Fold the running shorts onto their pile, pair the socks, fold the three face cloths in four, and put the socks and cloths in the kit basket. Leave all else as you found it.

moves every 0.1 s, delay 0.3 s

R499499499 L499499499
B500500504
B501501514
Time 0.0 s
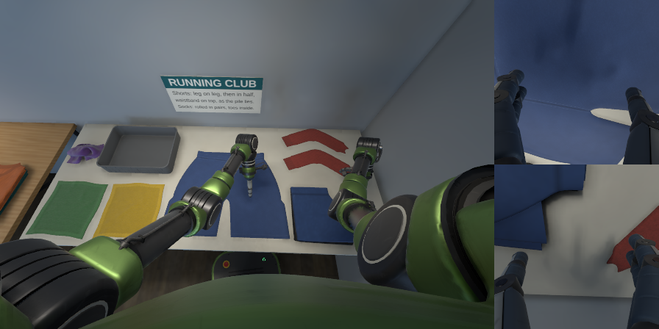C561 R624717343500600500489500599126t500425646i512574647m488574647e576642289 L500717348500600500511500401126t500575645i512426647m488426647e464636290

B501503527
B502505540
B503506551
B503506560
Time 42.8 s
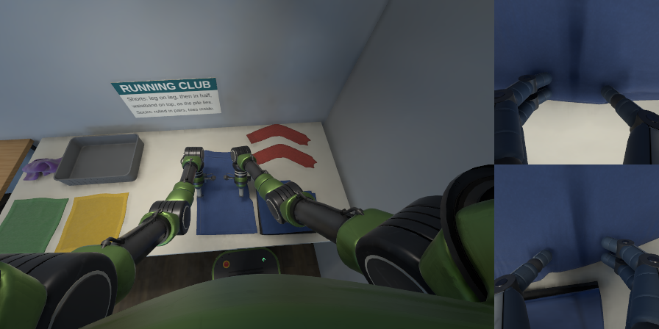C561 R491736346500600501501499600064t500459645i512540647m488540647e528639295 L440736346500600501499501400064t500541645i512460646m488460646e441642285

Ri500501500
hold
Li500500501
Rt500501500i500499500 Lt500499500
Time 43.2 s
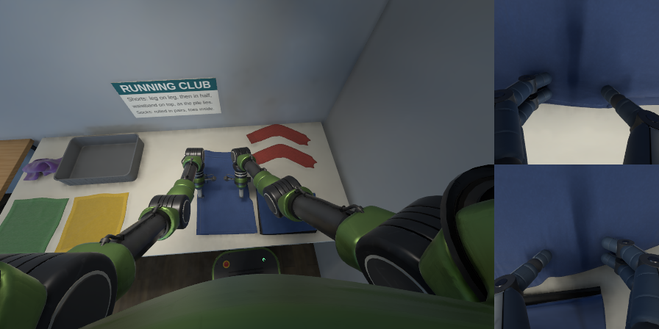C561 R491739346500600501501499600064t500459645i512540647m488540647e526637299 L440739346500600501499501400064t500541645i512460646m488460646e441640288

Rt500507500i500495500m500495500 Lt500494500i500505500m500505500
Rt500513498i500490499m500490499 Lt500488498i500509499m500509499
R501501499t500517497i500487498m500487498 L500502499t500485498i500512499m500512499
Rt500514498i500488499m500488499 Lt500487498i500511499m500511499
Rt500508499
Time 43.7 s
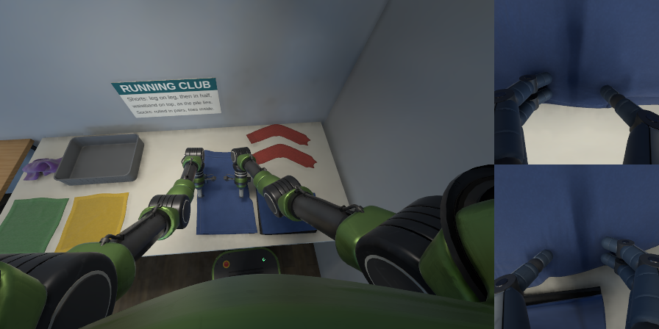C561 R491739346500600500501500600060t500461645i512539646m488538647e526637299 L440739347500600501499501400060t500539645i512462646m488461646e441640288

Rt500503500 Lt500497500i500505500m500505500
Rt500500501i500498501m500499501 L500501497499500500500t500500501i500502500
Rt500495502i500502501m500503501 Lt500504502i500498501m500499501
Rt500491502i500506501m500507501 Lt500508502i500495501m500495501
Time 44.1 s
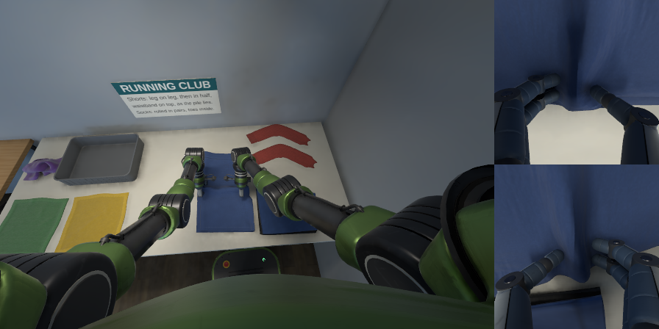C561 R491739346500600500501500600034t500475643i512527645m488526645e526637299 L440739347500600501499501400037t500526643i512472645m488471645e441640289

Rt500490502i500507501m500508501 Lt500509501i500494501m500494501
Rt500491501i500507501m500508501 Lt500508501i500493501m500494501
Rt500493501i500506501 Lt500507501i500494501m500495501
Rt500494500i500505501m500505500 Li500494501m500495501
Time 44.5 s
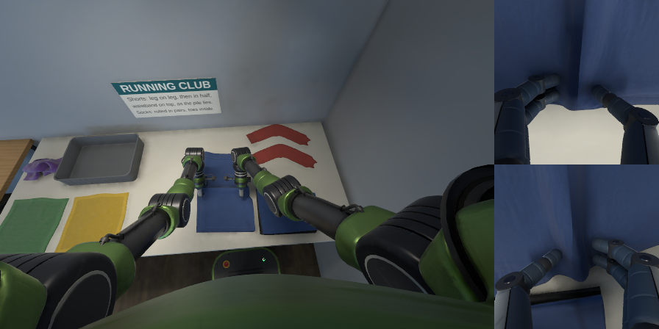C561 R491739346500600500501500600041t500471645i512529646m488529646e526637299 L440739347500600500499500400042t500530645i512471646m488470646e441640289

Lt500504501
Rt500503500i500498500m500497500 Lt500497499i500502500m500502500
Rt500514498i500490499m500489499 Lt500488498i500509499m500508499
Rt500525494i500482496m500481496 Lt500480495i500515497m500514497
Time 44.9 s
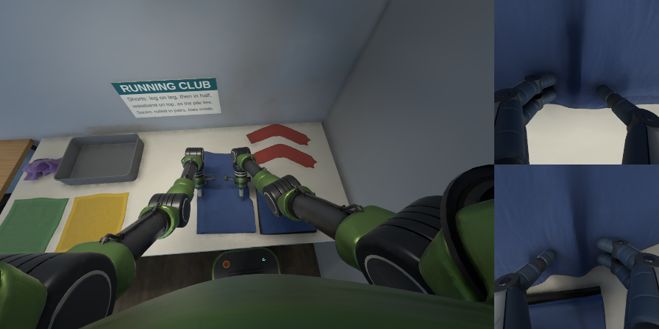C561 R491739346500600500501500600054t500464645i512534647m488535647e526637299 L440739347500600500499500400052t500536646i512467646m488467646e441640289

Rt500528490i500478494m500478494 Lt500479495i500516497m500516497
Rt500518494i500484496m500485496 Lt500488497i500511498m500511498
Rt500505500i500494500m500494500 Lt500497500i500505500m500506500
Rt500498504i500499502m500498502 Lt500501502i500502501m500502501
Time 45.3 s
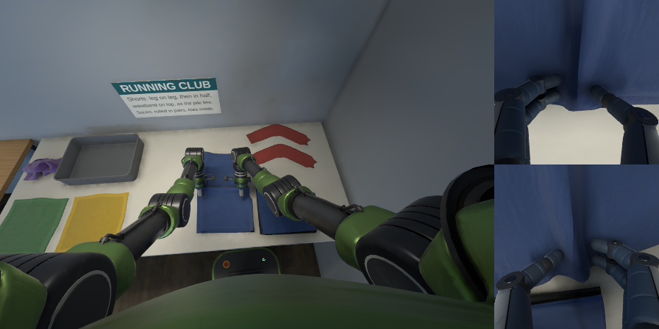C561 R491739346500600500501500600026t500480642i512523645m488523645e526637299 L440739347500600500499500400030t500523643i512476645m488474645e441640289

Rt500494504i500503502m500502502 Lt500505503i500498502m500498502
Rt500487504i500510502m500509502 Lt500510503i500493502m500493502
Rt500484504i500514503m500513502 Lt500513503i500489502m500490502
Rt500485503i500513502m500513502 Lt500512502i500489502m500489502
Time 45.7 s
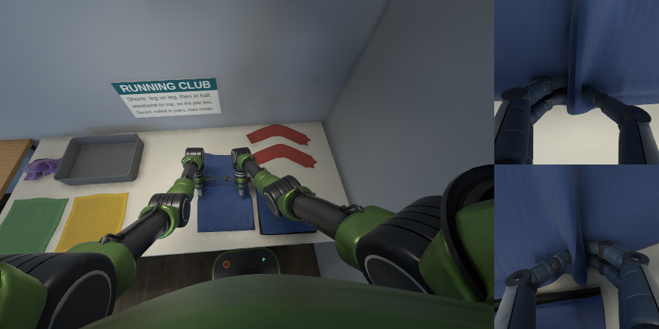C561 R491739346500600500501500600011t500487641i512515644m488516644e526637299 L440739346500600500499500400018t500517642i512482644m488481644e441640289

Rt500488502i500512502m500510501 Lt500510502i500490502m500490502
Rt500490501i500509501m500507501 Lt500508501i500492501m500492501
Ri500507501m500505501 Lt500506501i500493501m500493501
Rt500497500i500503500m500502500 Lt500502500i500498500m500498500
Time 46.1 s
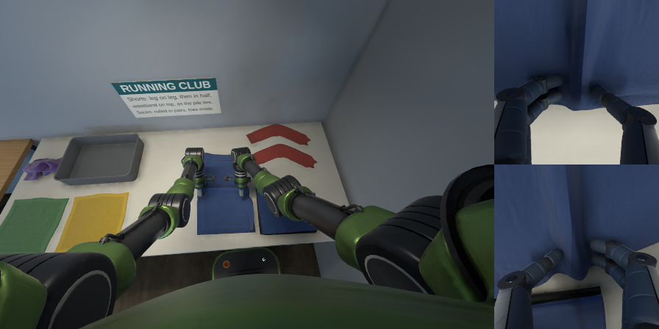C561 R491739346500600500501500600037t500473645i512526646m488528646e526637299 L440739347500600500499500400037t500528645i512474646m488474646e441640289

Rt500509498i500494499m500494498 Lt500493499i500505500m500505500
Rt500520495i500485497m500485497 Lt500484496i500512498m500511498
Rt500529490i500478494m500478494 Lt500476492i500518495m500518496
R500501499t500526490i500479494m500479494 Lt500478492i500517495m500517495
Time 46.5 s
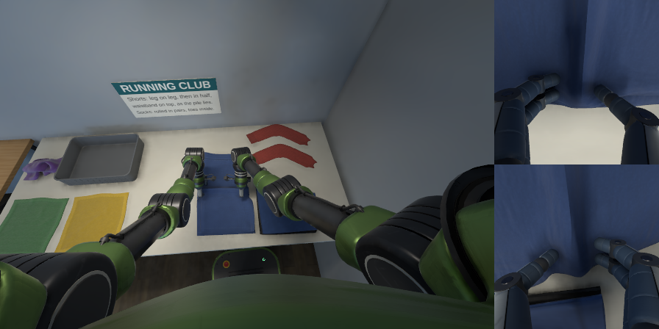C561 R491739346500600500501500600046t500468645i512530646m488531647e526637299 L440739347500600500499500400043t500531645i512471646m488471646e441640289

Rt500515495i500486497m500486497 Lt500489497i500511498m500511498
Rt500503501i500494500m500494500 Lt500499502i500504501m500503501
Rt500499503i500498501m500498501 Lt500502503i500501502m500500502
Rt500498502i500499500m500499500 Lt500503502i500500501
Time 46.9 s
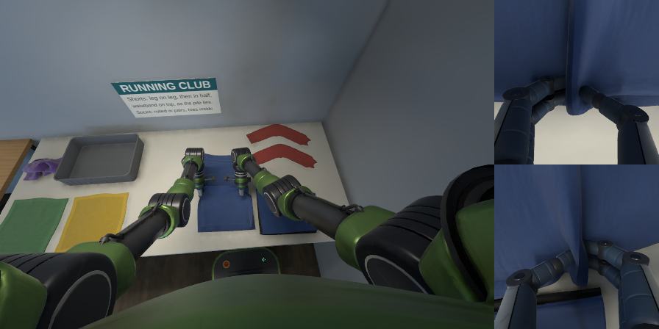C561 R491739346500600500501500600005t500492638i512513642m488514643e526637299 L440739346500600500499500400008t500510639i512486643m488485643e441640289

Rt500494503i500504501m500503501 Lt500506502i500496501m500496501
Rt500489504i500508502m500507502 Lt500510503i500493502m500493502
Rt500488503i500510502m500509502 Lt500510503i500492502m500492502
Rt500488503i500510503m500508502 Lt500509502i500491502m500492502
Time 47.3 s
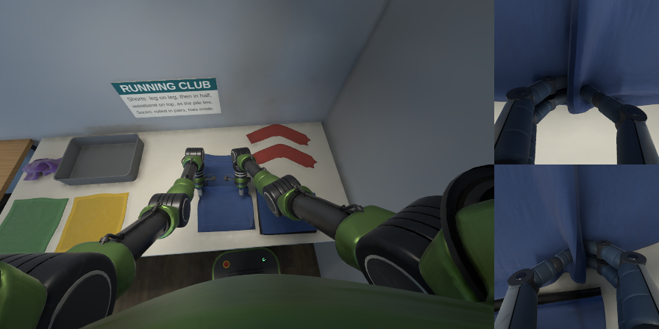C561 R491739346500600500501500600008t500489642i512513644m488514645e526637299 L440739347500600500499500400011t500513642i512486645m488485645e441640289

Rt500490502i500508502m500507501 Lt500507502i500492502m500492502
Rt500492502i500507502m500506501 Lt500506502i500493502m500493502
Rt500494501 Lt500505501i500494501
Rt500502500i500498500m500498500 Lt500498500i500501500m500501500
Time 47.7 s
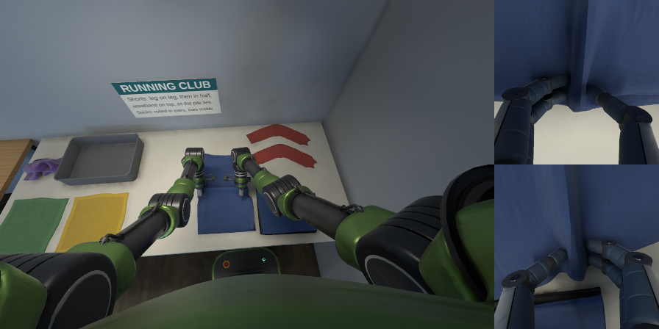C561 R491739346500600500501500600026t500478645i512521646m488522646e526637299 L440739347500600500499500400026t500522645i512479646m488480646e441640289

Rt500513496i500490497m500489497 Lt500489497i500508498m500508498
Rt500523491i500483494m500482494 Lt500482494i500514496m500513496
Rt500525489i500481493m500480493 Lt500480492i500516495m500515495
Rt500514495i500488497m500488497 Lt500489496i500510498m500510498
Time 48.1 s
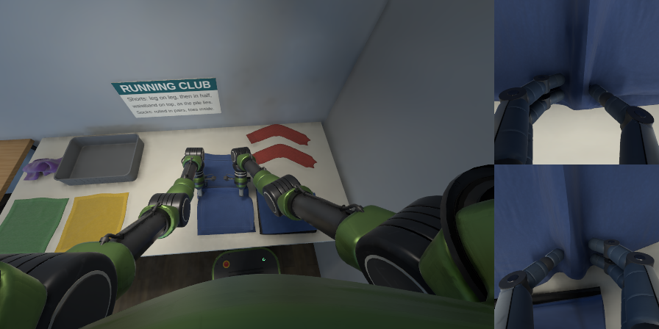C561 R491739347500600500501500600031t500476645i512523646m488524647e526637300 L440739347500600500499500400030t500524645i512477646m488478646e441640290

Rt500503500i500496500m500496500 Lt500497500i500504500m500504500
Rt500502500i500497500m500497500 Lt500499500i500503500m500502500
Rt500497502i500501501m500501501 Lt500502502i500499501m500499501
Rt500491505i500505503m500505503 Lt500506503i500496502m500496502
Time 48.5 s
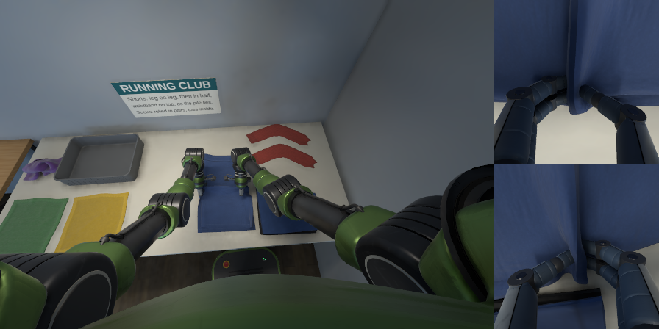C561 R491739346500600500501500600003t500491640i512511643m488512643e526637299 L440739346500600500499500400007t500511641i512487644m488487644e441640289

Rt500495503i500502502m500502502 Lt500502502i500499501m500499501
Rt500501500i500499500m500498500 Lt500497499i500503499m500503499
Rt500503499 Lt500494498i500505499m500504499
Rt500504499i500497499 Lt500493498i500506499m500505499
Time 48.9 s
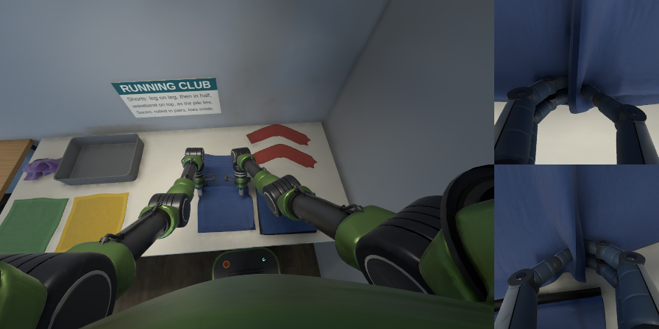C561 R491739346500600500501500600010t500487643i512513645m488514645e526637299 L440739347500600500499500400012t500515644i512486645m488486645e441640289

Rt500507498i500494499m500494498 Lt500488495i500510497m500510497
Rt500513494i500489496m500489496 Lt500481491i500516494m500515494
Rt500521489i500482492m500482492 Lt500476487i500519491m500519492
Rt500522487i500481491m500481491 Lt500476486i500520491m500520491
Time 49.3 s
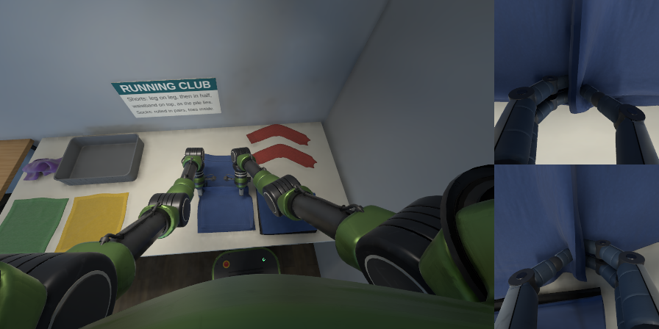C561 R491739346500600500501500600007t500489643i512512645m488512645e526637299 L440739347500600500499500400008t500512643i512488645m488487645e441640289

Rt500524486i500480491m500480491 Lt500475485i500520490m500520490
Ri500480490m500480490
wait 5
R501496499 L500496499
R502490499501500500500 L500490499501500501500
R502482499503500500500 L500483499503500501500t500475485
R502477499505500500500 L499477499505500501500
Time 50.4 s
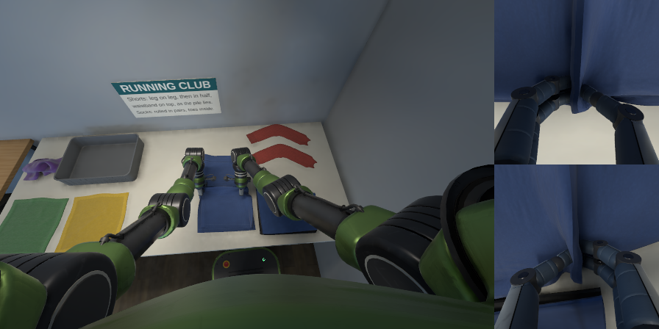C561 R491739346500600500501500600001t500491642i512509644m488510644e526637299 L440739346500600500499500400003t500511643i512490644m488490644e441640289

R501473499507500501500 L500474499507500500500m500520491
R501473499509500501500 L500473499510500500500
R501473499512500501500 L500473499513500501500
R501474500515500501500 L500474500515500501500i500520490
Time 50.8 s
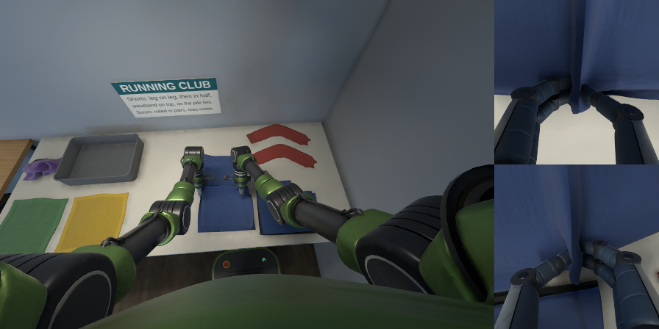C561 R492734346500600503501497600001t500491642i512509644m488510644e529641292 L440734346500600503499503400003t500510643i512490644m488490644e441643282

R501477500515500501500 L500476500515500501500
R501480500514500501500 L500480500514500501500m500520490
R501485500512500501500 L500484499512500501500
R500489500510500501500 L500489500509500501500
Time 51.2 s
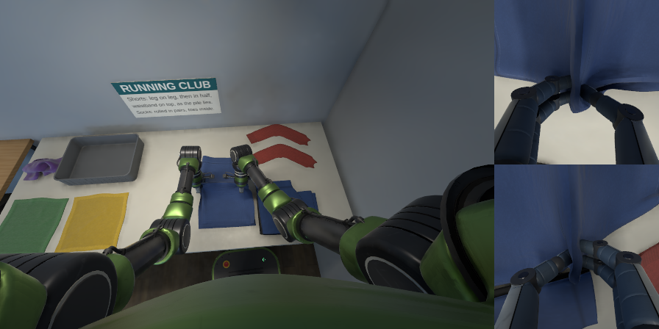C561 R491726347499599515501485599001t500491642i512509644m488510644e534647281 L440726347499599515499515401003t500510643i512490644m488490644e441649270

R501493500m500480490 L500493500506500501500t500475485
hold
L500499499
hold
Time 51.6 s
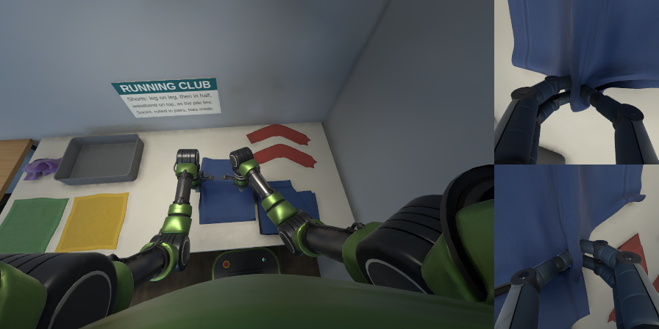C561 R491719348498595532501468595001t500491642i512509644m488510644e538650273 L440719348498595532499532405003t500510643i512490644m488490645e441652261

hold
hold
R500493500504500500500 L500493500503500500500
R500485501508500499500 L500485501507500499500
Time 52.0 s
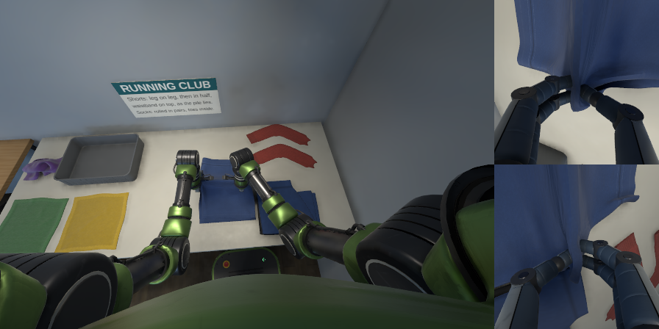C561 R492718348498594534501466594001t500491642i512509644m488510644e538651272 L440718348498594534499534406003t500510643i512490644m488490645e442652259

R500475502513500499500 L500475502512500499500
R500468502516500499500t500524486 L499468502516500499500
R500463503517501499500 L499463503518500499500
R501462503517501499500 L500462503518500499500
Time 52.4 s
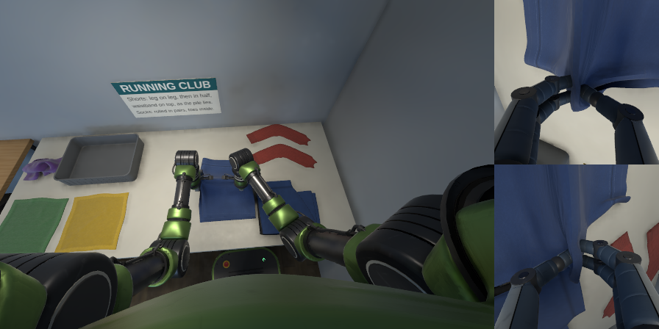C561 R491715348498592539501461592001t500491642i512509644m488510645e539651270 L440715348498592539499539408003t500510643i512490644m488490645e442652257

R501462504516500499500 L500462504516501499500
R501462505515500499500 L500462505515501499500
R501462505514500499500 L500461505514500500500
R502461504513501500500i500479490 L501461504513500500500
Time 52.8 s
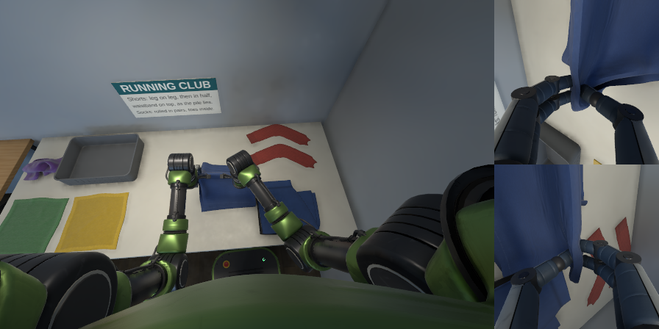C561 R491704350500584555501445584001t500492642i512509645m488510645e542653264 L439704350500583555500555417002t500510642i512490644m488490645e441654248

R503461503512500500500 L503461504512500500500
R504461503511500500500 L504461504511500500500
R506461504510500500500i500479489m500479489 L506461504510500500500
R509463505510500500500 L509463505510500500500
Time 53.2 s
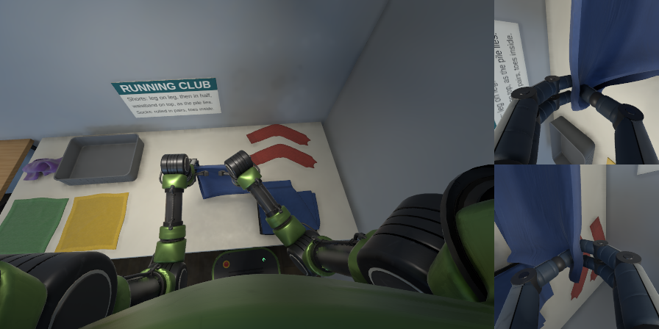C561 R492688353500571570501430571001t500492642i512510645m488510645e544653260 L439688353501571570500570429002t500510642i512490644m488490645e442654242

R517470507508500500500 L517470506508499500500
R526478509506499500500 L525478507506499501500
R534486509504499500500 L533486507504499501500
R538491508503498500500 L537491506503499500500
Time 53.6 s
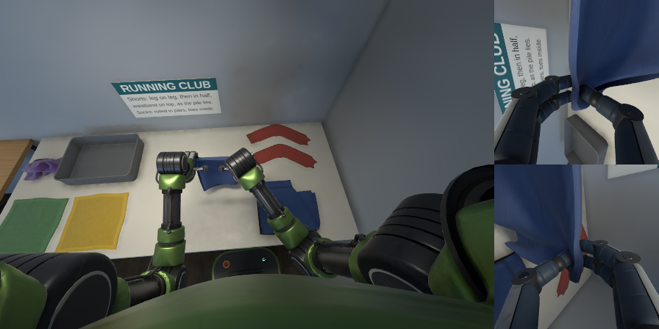C561 R493676355500563577500423563001t500492642i512510645m488510645e545653259 L441676355501563577500577437002t500510642i512490644m488490645e442654241

R539494506 L539494505502499500500
R539495505502499500500 L539495504501499500500
R539496505 L539496504501499500500
R539497505 L539497504
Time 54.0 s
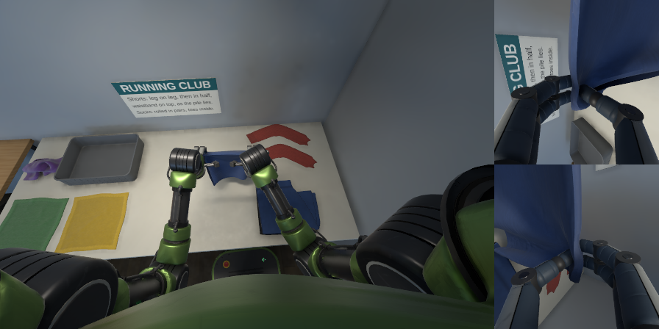C561 R505670358499559581499419559001t500492642i512510645m488510645e548654256 L453670358499558581501581442002t500510642i512490645m488490645e442654243

R539497505501500500500 L539498503
R539498505 L539499503500499500500
R540498504 L539499502
R540498504500499499500 L539499502
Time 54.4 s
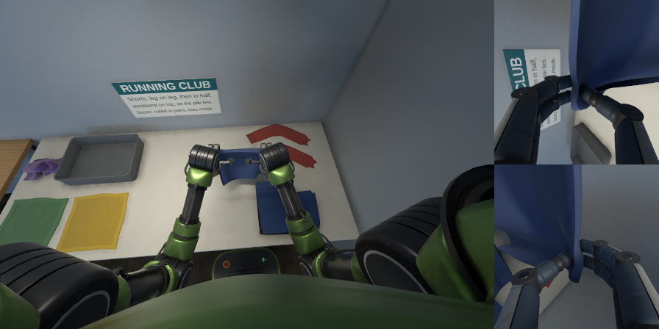C561 R519669361498558582499418558001t500492642i512510645m488510645e551654252 L467668360498558582501582442002t500510642i512490645m488490645e444654247

R540499504 L539499502
R539499504 L540500502499500500500
R539499504499500500500 L539500502
R539499504 L539500502498499500500
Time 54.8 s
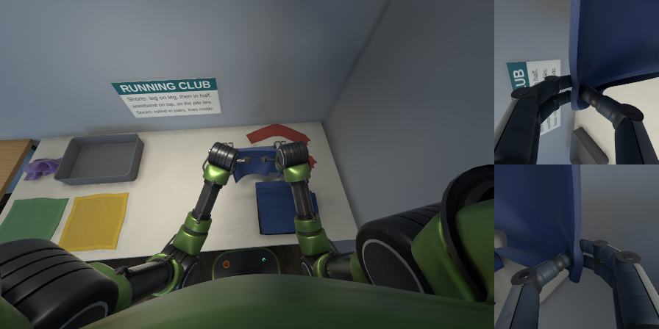C561 R531668362497558582499418558001t500492642i512510645m488510645e552654249 L479668360497558582502582442002t500510642i512490645m488490645e447653252

R539500504498499499500 L539500501498499499500
R539500503498499499500 L539500501497499499500
R539500503497499499500 L539501502497499500500
R538500503497499500500 L538501502497499500500
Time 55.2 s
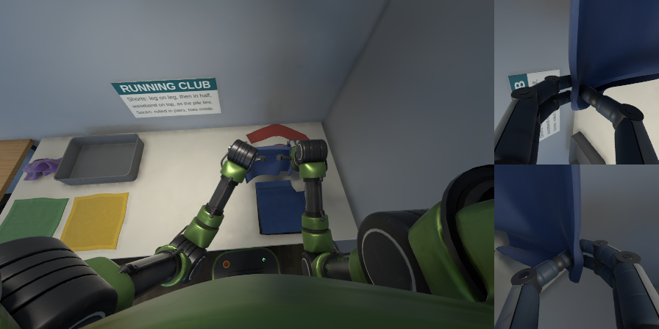C561 R547669364496559581498419559001t500492642i512510645m488510645e551654249 L495668362496559581502581441002t500510642i512490645m488490645e452652258

R535500503497499500500 L535501502497499500500
R532500502497500500500 L531501501497499500500
R525500501498500499500 L525501500497499500500
R518500500498500499500 L518501500
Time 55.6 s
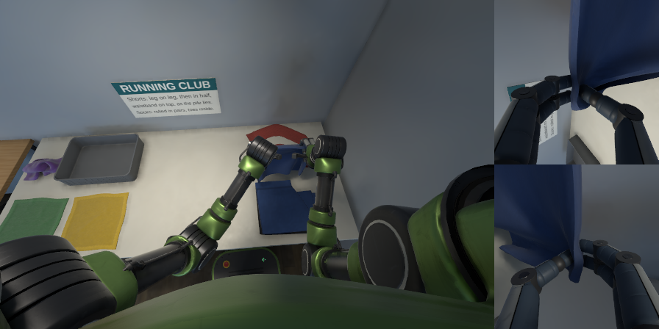C561 R561669366495562579497421562001t500492642i512510645m488510645e551654253 L509669362495562579503579439002t500510642i512490645m488490645e460649264

R510500499 L510500499
L503500499
hold
R499498499
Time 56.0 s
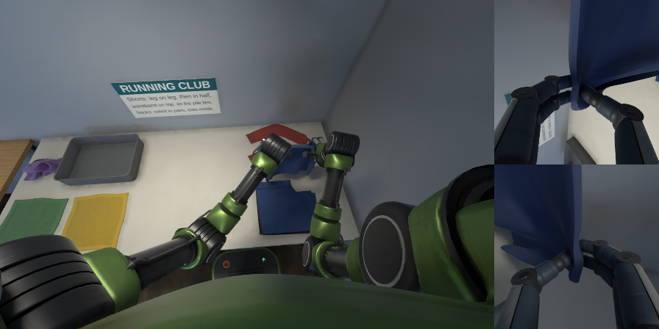C561 R570670366495564577496423564001t500492642i512509645m488510645e552654257 L518669363494564577504577436002t500510642i512490645m488490645e466646268

hold
hold
hold
hold
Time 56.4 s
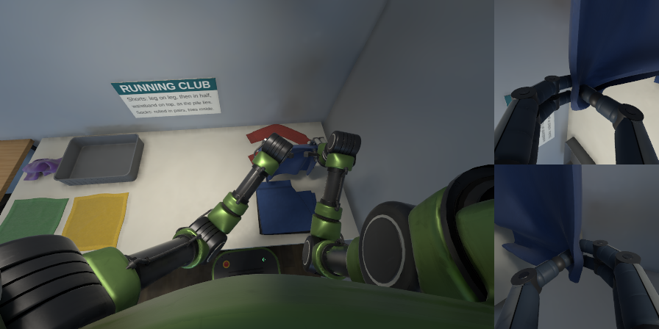C561 R570670366495565576496424564001t500492642i512509645m488510645e553654258 L519670363495564577504577436002t500510642i512490645m488490645e467645269

hold
hold
hold
hold
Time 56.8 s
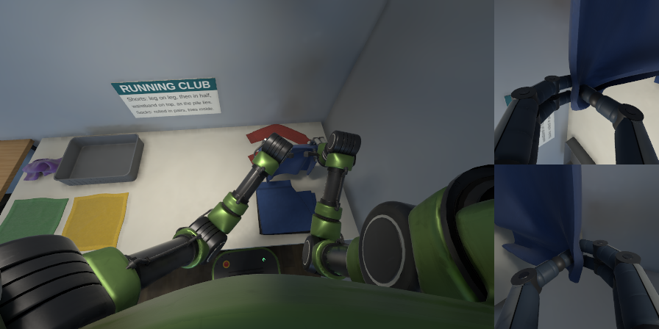C561 R570670366495565576496424564001t500492642i512510645m488510645e552654258 L519670363495564577504577436002t500510642i512490645m488490645e467645269

hold
hold
hold
hold
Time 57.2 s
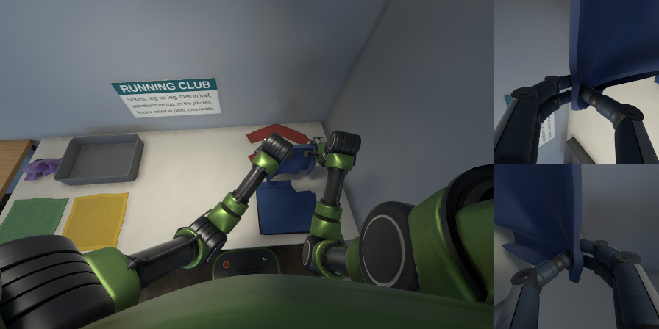C561 R570670366495564576496424564001t500492642i512510645m488510645e553654258 L519670363495564577504577436002t500510642i512490645m488490645e467645269

hold
hold
hold
hold
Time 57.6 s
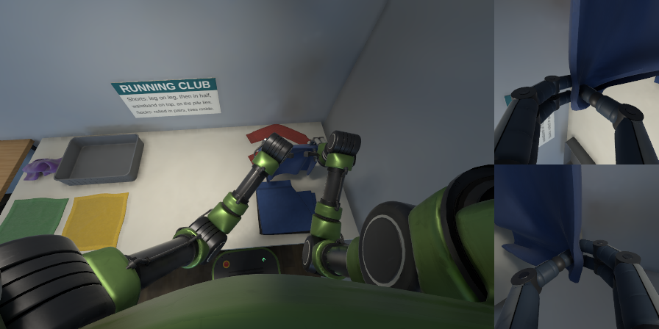C561 R570670366495564576496424564001t500492642i512510645m488510645e552654258 L519670363495564577504577436002t500510642i512490645m488490645e467645269

hold
hold
hold
R499499504 L498499504499500499500
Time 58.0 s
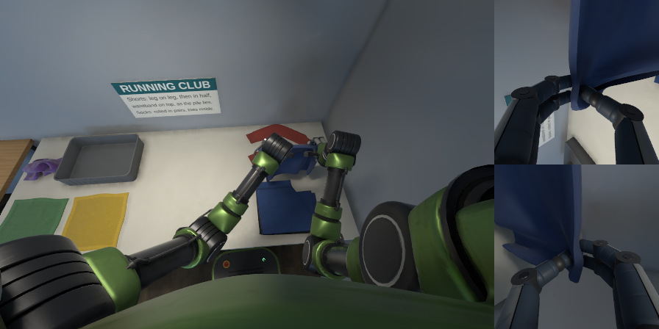C561 R570670366495564576496424564001t500492642i512510645m488510645e552654258 L519670363495564577504577436002t500510642i512490645m488490645e467645269

R498499511499500500500 L498499511
R498500520498500500500 L497501520498500500500
R497502525497500500500 L497503525497500500500
R497506527496500499500 L497507527496500500500
R498510525495500499500 L497510525495500499500
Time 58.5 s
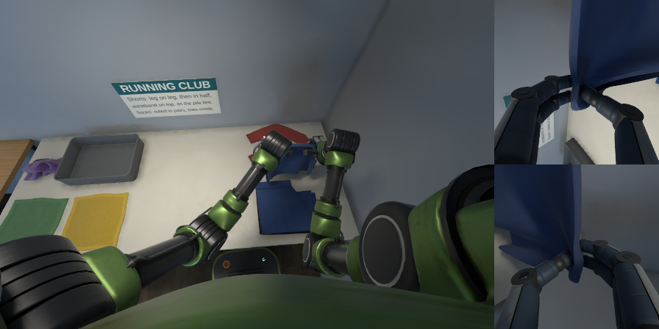C561 R570670369495565576496424565001t500492642i512510645m488510645e553654260 L518670366495565576504576435002t500510642i512490645m488490645e467645271

R498517516494500499500 L497516516494500499500
R498522505493500500500 L498521505493500499500
R499525494494500500500 L499525494494500500500
R500524487496500500500 L500524487495500500500
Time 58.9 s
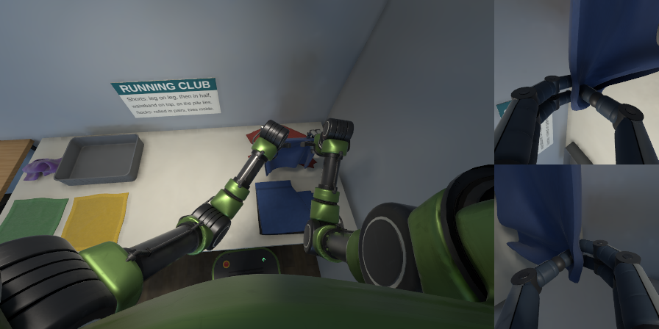C561 R570672377495568573496427568001t500492642i512509645m488510645e555652269 L518672374495568573504573432002t500510642i512490644m488490645e469641277

R501521481 L500522481
R501517476 L500518476
R501514473 L500515473
R501512471 L501512471
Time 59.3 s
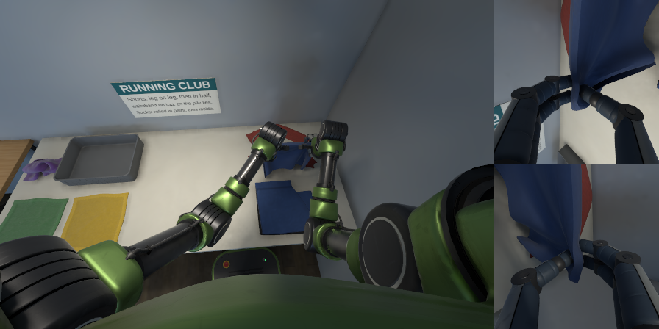C561 R569681377495574567496432574001t500492642i512509645m488510645e555652271 L518681374495574567505568426002t500510642i512490644m488490645e470640279

R501511471 L501511471
R502512471 L501512471
R502512472 L501512472501500500500
R501513472501500500500 L500513472502500500500
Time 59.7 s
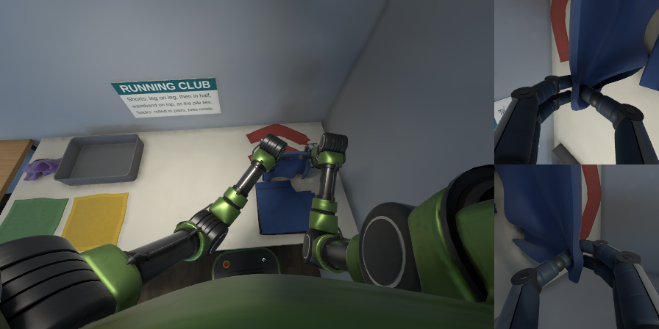C561 R570688368495574567496433574001t500492642i512509645m488510645e553653262 L518688365495574567505567426002t500510642i512490644m488490645e468643274

R501513472502500500500 L500513471
R501513472503500500500 L501513471503500500500
R501512471503500500500 L501513471503500500500
R501512471503500500500 L501513472503500500500
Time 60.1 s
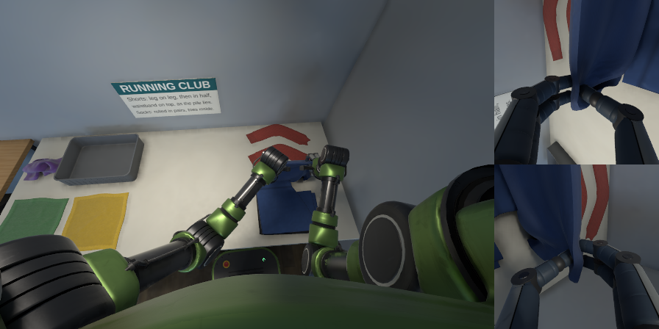C561 R571693358495574568496432573001t500492642i512509645m488510645e551654252 L519692355495574568505568427002t500510642i512490644m488490645e464647266

R501512472 L501513472
R501513472 L501512472
R501513472 L500513472
R502512472 L500513472
